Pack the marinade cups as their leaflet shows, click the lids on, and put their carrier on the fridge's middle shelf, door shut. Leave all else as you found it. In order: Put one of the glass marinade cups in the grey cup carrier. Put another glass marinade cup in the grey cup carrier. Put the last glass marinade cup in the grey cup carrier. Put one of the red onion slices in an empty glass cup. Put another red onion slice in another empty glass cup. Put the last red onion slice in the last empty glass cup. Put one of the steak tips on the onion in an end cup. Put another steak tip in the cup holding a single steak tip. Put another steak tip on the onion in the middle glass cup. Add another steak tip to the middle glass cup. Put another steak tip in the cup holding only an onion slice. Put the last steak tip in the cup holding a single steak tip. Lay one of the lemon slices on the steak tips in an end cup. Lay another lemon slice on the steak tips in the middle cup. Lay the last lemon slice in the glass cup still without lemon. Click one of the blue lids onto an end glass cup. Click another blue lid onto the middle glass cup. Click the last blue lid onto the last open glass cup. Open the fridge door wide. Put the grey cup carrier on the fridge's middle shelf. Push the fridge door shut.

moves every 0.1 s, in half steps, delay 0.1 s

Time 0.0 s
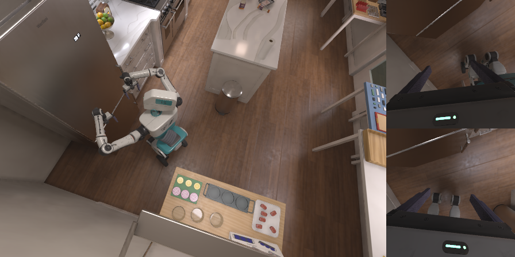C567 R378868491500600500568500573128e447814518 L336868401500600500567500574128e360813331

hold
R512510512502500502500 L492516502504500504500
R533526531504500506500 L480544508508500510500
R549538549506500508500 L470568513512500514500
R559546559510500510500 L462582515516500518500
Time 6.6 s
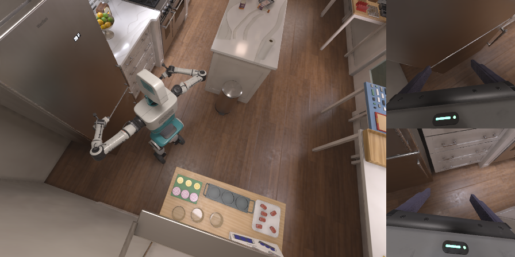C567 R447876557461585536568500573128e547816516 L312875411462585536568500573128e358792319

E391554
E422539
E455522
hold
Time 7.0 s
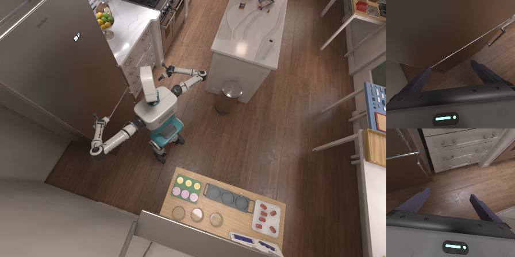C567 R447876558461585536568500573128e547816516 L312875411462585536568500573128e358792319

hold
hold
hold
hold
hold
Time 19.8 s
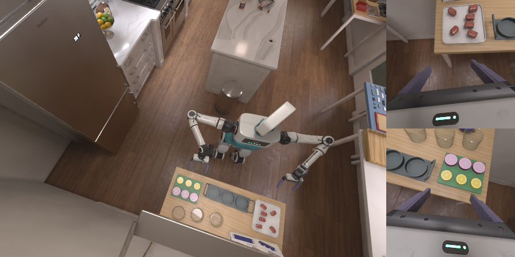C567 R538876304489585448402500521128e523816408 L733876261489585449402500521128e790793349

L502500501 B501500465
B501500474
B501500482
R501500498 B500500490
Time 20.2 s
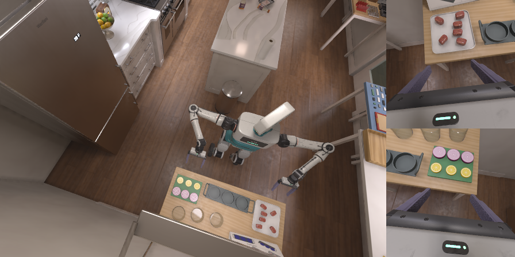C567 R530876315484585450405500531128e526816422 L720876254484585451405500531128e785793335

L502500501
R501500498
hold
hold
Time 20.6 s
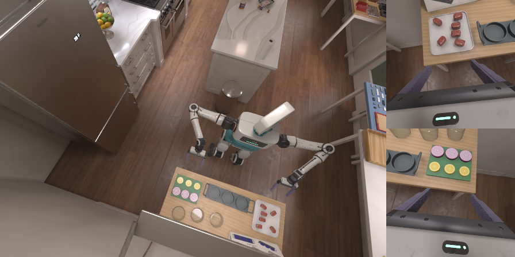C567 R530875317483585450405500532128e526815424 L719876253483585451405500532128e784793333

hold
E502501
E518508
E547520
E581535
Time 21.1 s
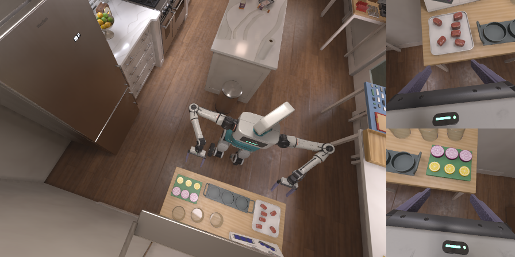C567 R530876316483585450405500532128e526815424 L719876253483585451405500532128e784792333

E606546
E616550
E607546
E580534
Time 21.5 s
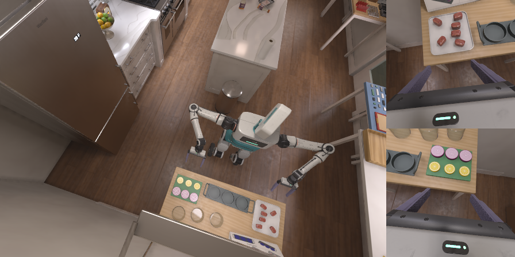C567 R530876316483585450405500532128e526815424 L719876253483585451405500532128e784792333

E546520
hold
hold
hold
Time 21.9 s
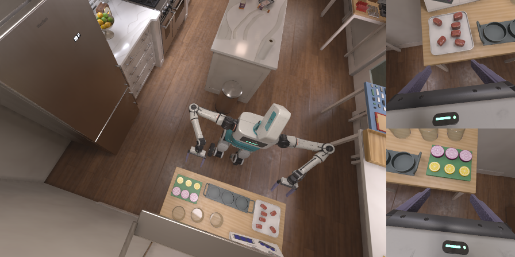C567 R530876316483585450405500532128e526815424 L719876253483585451405500532128e784792333

hold
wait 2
B502500500
B509500497
B520500492
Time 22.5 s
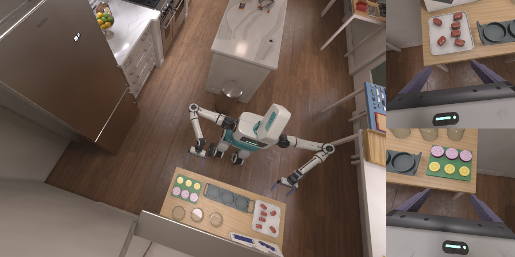C567 R530875316483585450405500532128e526815424 L719876253483585451405500532128e784792333

B533500488
B544499485
B552499481
B558499479
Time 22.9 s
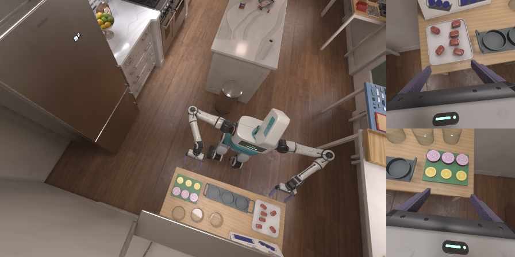C567 R523875308481585451406500535128e523815416 L711875239481585451406500535128e778792316

B562499477
B564499477
L497500499 B563498477
B560498478
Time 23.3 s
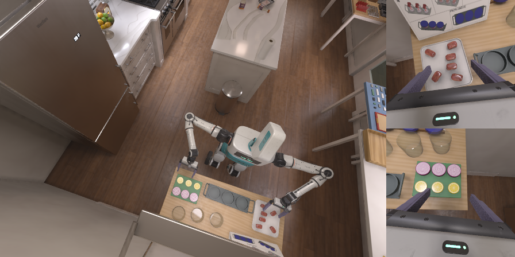C567 R509876292478585452409500542128e517815400 L691876210478585453409500541128e764792283

R499500503 B555499480
B547500483
L504500503 B538500486
R503498501 B527499490
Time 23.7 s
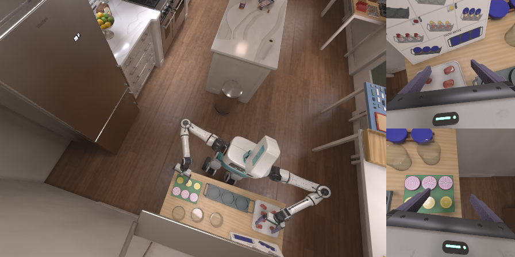C567 R495876279475585454412500547128e509815385 L671876185475585454412500547128e749793253

L501498502 B515499494
hold
hold
hold
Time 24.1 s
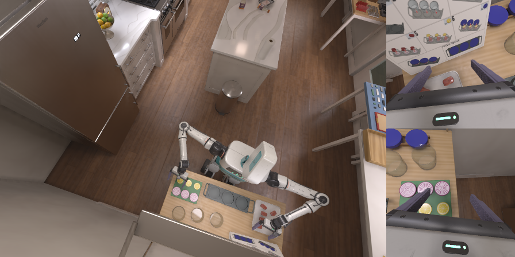C567 R490876274474585454413500549128e507815381 L665876177474585455413500549128e743793244

hold
hold
hold
hold
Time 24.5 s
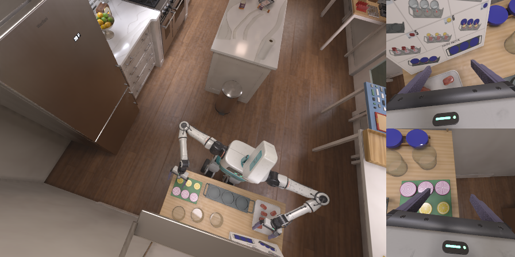C567 R490875275474585454413500549128e507815381 L665876178474585455413500549128e743793245

B500500503
B501500516
B503500534
R501500497 L503502501 B504500549
B505500555
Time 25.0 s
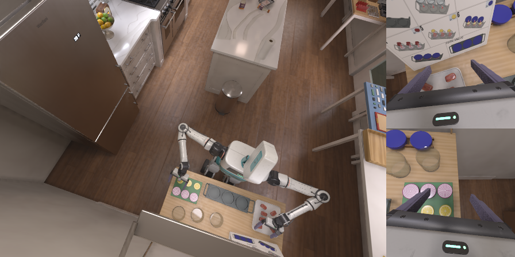C567 R492876270476585453411500546128e504815375 L670875179476585454411500546128e747793250

R502500499 B504500551
B503500540
B502500522
R499500503
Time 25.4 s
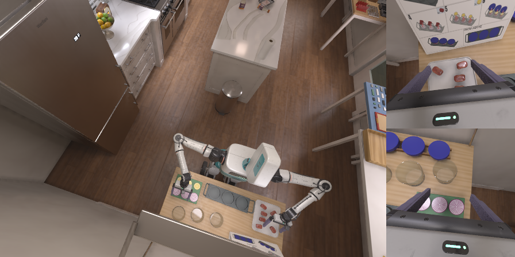C567 R501876246484585450405500530128e495815353 L692876186484585450405500530128e755792267

L498498499
hold
hold
R500500500
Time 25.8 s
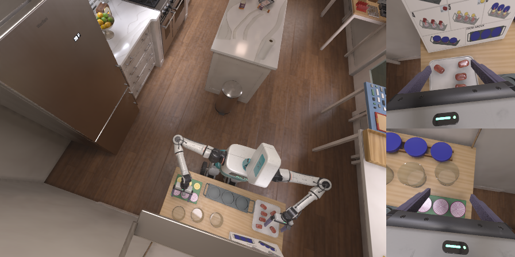C567 R501876245485585450404500529128e495815352 L693875187484585450404500529128e755792268

hold
hold
R525504486503508497500 L500502500510500497500
R552508472509516495500 L502504499519498494500
R571512459515520493500 L502506499527498492500
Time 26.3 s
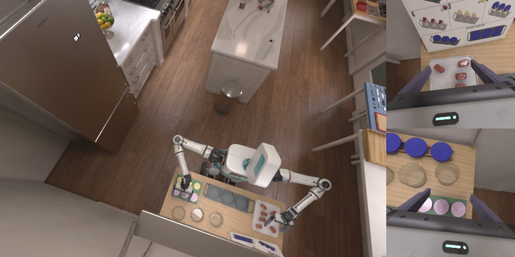C567 R504876244484586451405501532128e494814349 L693875187485587452404500529128e755794267

R580512455516524491500 L502504501531498491500
R584512454516526491500 L503504503531498491500
R587512455516526491500e512454342 L504504505533498490500
R586512453514526492500e528460351 L502504506533498490500
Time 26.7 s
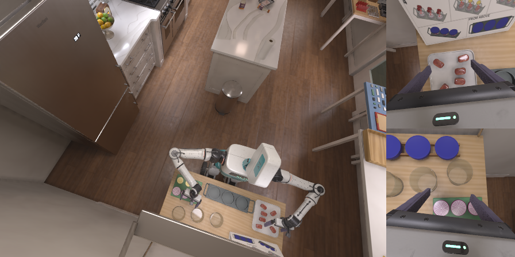C567 R520878234482591464412501548128e489804318 L693876187491596472404499528128e754813257

R586512453514526492500 L501504504530498489500
R589512454514526490500 L501502504526498490500
R589510454513524488500 L501500504521498494500
R588510452510524486500 L501500502511500497500e483504478
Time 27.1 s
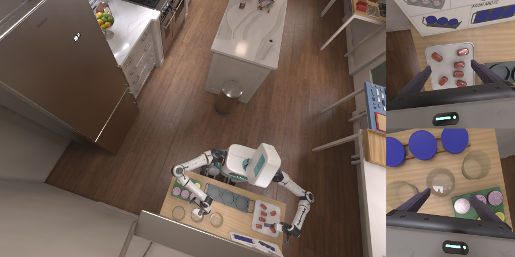C567 R539881224481596479424500565128e497798287 L693877188498600495403500526128e744830244

R588512452510524484500 L501500502503500497500
R590512452510526484500
R590510452508526485500e563510433 L500500500500500500500
R590510452508524485500
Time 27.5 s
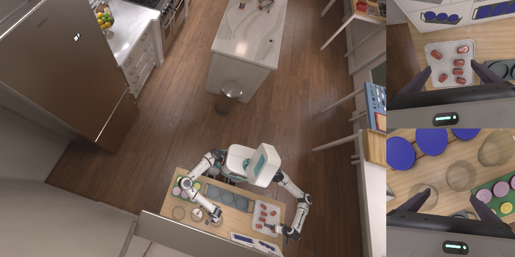C567 R559884214488599490439500579128e511800267 L693877189500600500403500526128e742831242

R586510453508524485500
R573510459507520488500
R555506469505516490500
R530502482
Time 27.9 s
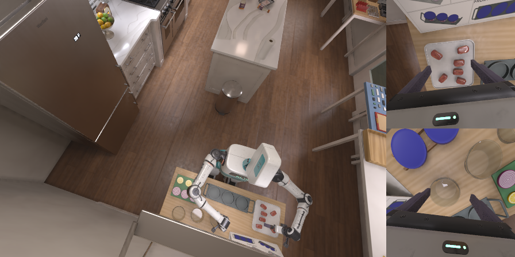C567 R578886204497600499454500589128e526804255 L693877188500600500403500526128e742831242

R508500493499502498500
hold
hold
hold
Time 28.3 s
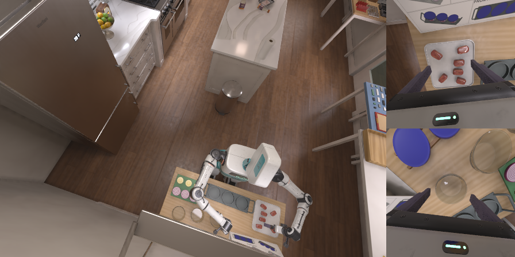C567 R582886201500600500458500591128e529805253 L693877188500600500403500526128e742831242

R500500500
hold
R498510499
R493528498
R493542498
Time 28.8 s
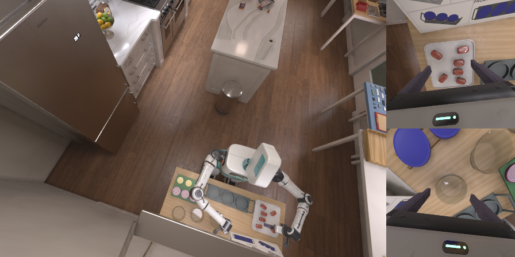C567 R581887201500600500457500590128e529805253 L693877188500600500403500526128e742831242

R496542499
R500538500
R500536500
R500526500
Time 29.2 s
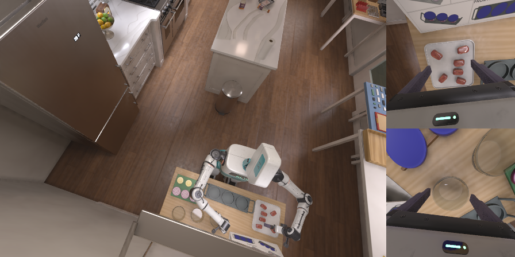C567 R580896201500600500457500590128e529810253 L693877188500600500403500526128e742831242

R500512500
hold
hold
R500498500499500498479
